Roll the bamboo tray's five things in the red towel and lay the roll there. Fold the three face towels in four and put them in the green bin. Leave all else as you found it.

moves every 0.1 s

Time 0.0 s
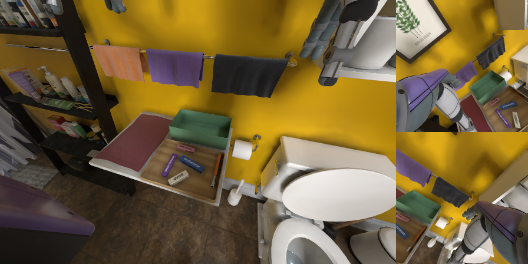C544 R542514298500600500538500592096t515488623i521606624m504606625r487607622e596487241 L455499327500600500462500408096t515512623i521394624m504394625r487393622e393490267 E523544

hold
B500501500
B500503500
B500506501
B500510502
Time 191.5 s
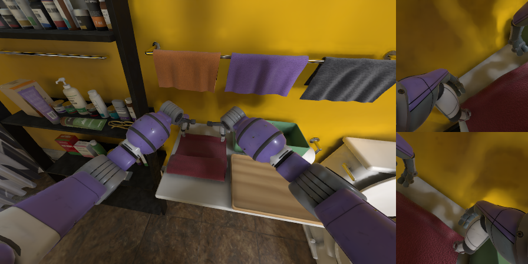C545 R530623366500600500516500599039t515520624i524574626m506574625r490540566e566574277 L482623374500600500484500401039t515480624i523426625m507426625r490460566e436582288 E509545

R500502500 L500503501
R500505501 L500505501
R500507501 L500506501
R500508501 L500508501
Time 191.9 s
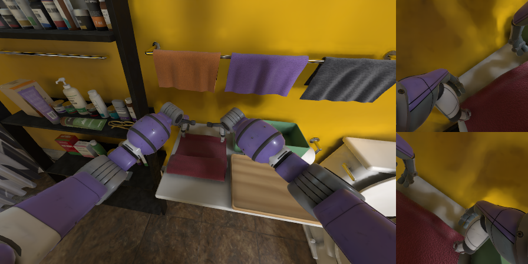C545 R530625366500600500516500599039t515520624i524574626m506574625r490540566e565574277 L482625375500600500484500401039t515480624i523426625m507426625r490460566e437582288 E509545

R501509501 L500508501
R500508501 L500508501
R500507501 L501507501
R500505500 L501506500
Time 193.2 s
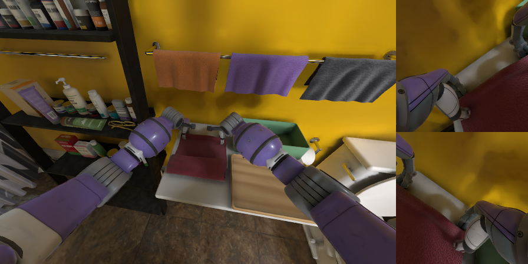C545 R532629362500600500517500599032t515523624i524568626m506570625r490540566e565575272 L483629371500600500483500401031t515477624i523431625m507431625r490460566e438582284 E509545

R499500497t500504500i500494500m500496501 L500500497t500496500i500505500m500505500
R499501497t500504500i500495500m500496500 L500501497t500496500i500505500m500505500
R500501497t500504500i500496500m500495500 L500501497t500496500i500505500m500505500
R500500497t500504500i500494500m500495500 L499500497t500495500i500505500m500505500
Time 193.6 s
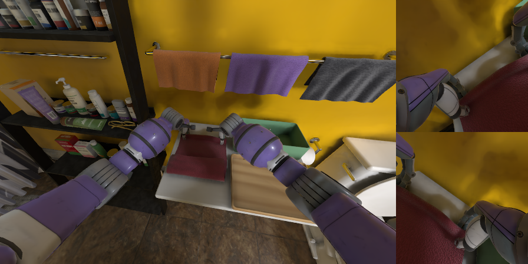C545 R532629361500600500517500599021t515528624i524563625m506565625r490540566e565576271 L483629370500600500483500401020t515472624i523437626m507436625r490460566e437583283 E509545

R500500496t500504500m500495500 L499500496t500495500i500505500m500505500
Rt500504500i500495500m500495500 Lt500495500i500506500m500505500
R500501497t500504500i500494500m500495500 L500501497t500495500i500506500m500505500
R499500497t500505500i499494500m500495500 L500500497t500495500i500506500m500505500
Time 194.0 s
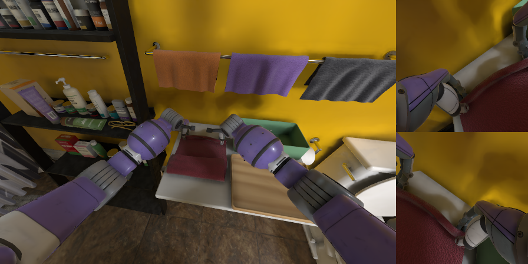C545 R531629359500600500517500599012t515531625i525557626m506559626r490540566e566576270 L483629368500600500483500401009t515467625i524443626m507442626r490460566e437584282 E509545

R499500496t500505500i499493500m500495500 L499500496t500494500i500507500m500506500
Rt500506500i499492499m500494500 Lt500494499i500507499m500506499
R500501498t500507500i500492498m500494500 L499501498t500493499i500509498m500507499
Rt500508499m500494499 Lt500496499m500507499
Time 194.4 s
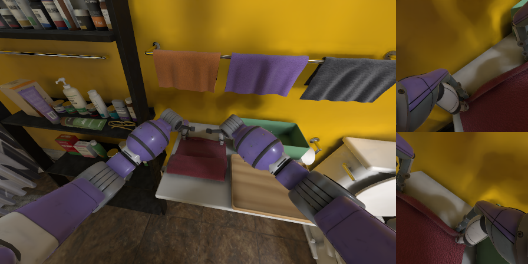C545 R531629358500600500517500599005t515534626i525551626m507555627r490540566e567577270 L483629367500600500483500401003t515466626i525448626m507447626r490460566e436584282 E509545

Rt500504499i499496499m500493499 Li499503499m499507499
Rt500508498i498496499m500496498 Lt500490497i498505498m499505497
Rt501515496i497493498m499494497r500500499 Lt501482495i497508497m499507496r500500497
Rt501521493i497490496m499492495r500500497 Lt502476492i497510496m499509494
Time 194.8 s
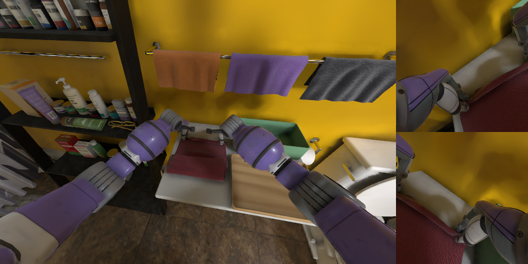C545 R531629358500600500517500599004t515534626i525551626m507553627r490540566e567577270 L483629367500600500483500401002t515467626i524451625m507448626r490460565e436584282 E509545

Rt502525491i496488495m499490494 Lt502475491r500500497
Rr500500497 Lm498510494r500500497
Rr500500497 Lt502476492r500500497
Lr500500497
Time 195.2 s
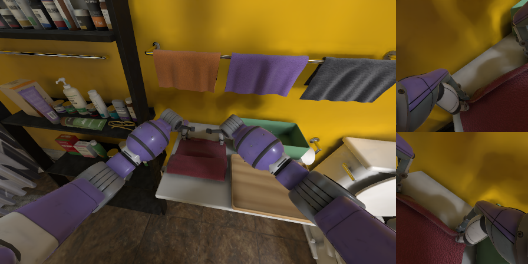C545 R531629358499600500517500599002t515534626i524549625m508552626r490541562e567577270 L483629367500600500483500401001t516466626i525451625m506449625r490460561e436584282 E509545

R500498499501500499500r500500497 L500498499r500499497
R500494498502500499500e506498499 L500494498501500499500e493499499
R500490496503500499500r500501497 L499490497503500499500r500499497
R500486495503500500500r500501497 L499486496504500499500r500499498
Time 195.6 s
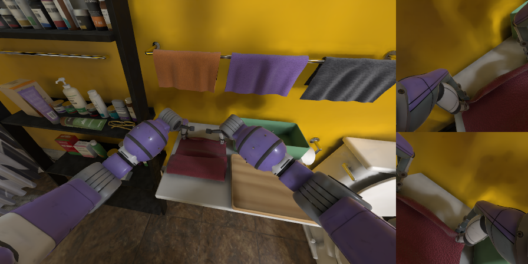C545 R530626361501600503516497599001t515534626i524549625m508552626r490541558e569577273 L481626370501600503484503401001t516466626i525451625m505450625r490459557e433585284 E509545

R499487496503500500500 L499488495503500500500
R500491498r500501498 L500491497502500500500r500499499
R500496499 L500495499r500499499
Rr500502499
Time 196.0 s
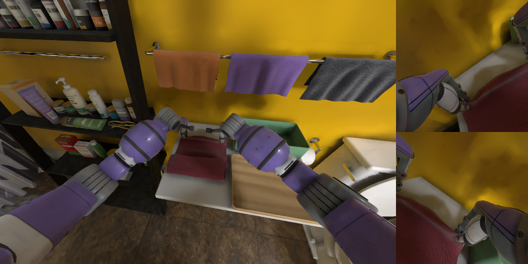C545 R530623360501600505516495599001t515534626i524549625m508552626r490543556e570577272 L481623369501600505484505401001t516466626i525451625m505450625r490457556e431585283 E509545

hold
hold
R499497498501500500500 L500498498
R499494496502500500500 L499495496502500500500
R499491492503500499500 L498490492503500499500
